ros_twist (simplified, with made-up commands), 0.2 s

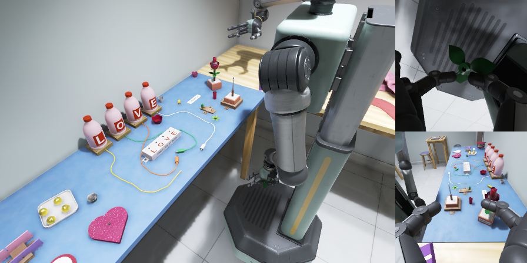R 432 -425 1057, 5 97 -25, 100 -5 1, 60, tips 0 -40 137, 23 102 129, 0 38 139, -23 103 129. L 86 -22 428, 0 0 -100, -93 -36 0, 15, tips 0 19 129, 23 -91 138, 0 -14 130, -23 -90 139. Base. Camera -28 801 1492, 42 -63 -65, -85 -52 -4

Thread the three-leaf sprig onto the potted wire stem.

right_twist: {linear: {x: 0.000, y: -0.001, z: 0.083}, angular: {x: 0.00, y: 0.00, z: 0.00}}
right_gripper: {position: 0.060}
right_thumb: {thumb_x: 0.000, thumb_y: 0.000, thumb_z: 0.000}
right_index: {index_x: 0.000, index_y: 0.000, index_z: 0.000}
right_middle: {middle_x: 0.000, middle_y: 0.000, middle_z: 0.000}
right_ring: {ring_x: 0.000, ring_y: 0.000, ring_z: 0.000}
left_twist: {linear: {x: 0.001, y: -0.001, z: 0.081}, angular: {x: 0.00, y: 0.00, z: 0.00}}
left_gripper: {position: 0.011}
left_thumb: {thumb_x: 0.000, thumb_y: 0.000, thumb_z: 0.000}
left_index: {index_x: 0.000, index_y: 0.000, index_z: 0.000}
left_middle: {middle_x: 0.000, middle_y: 0.000, middle_z: 0.000}
left_ring: {ring_x: 0.000, ring_y: 0.000, ring_z: 0.000}
cmd_vel: {linear: {x: 0.000, y: 0.000}, angular: {z: 0.00}}
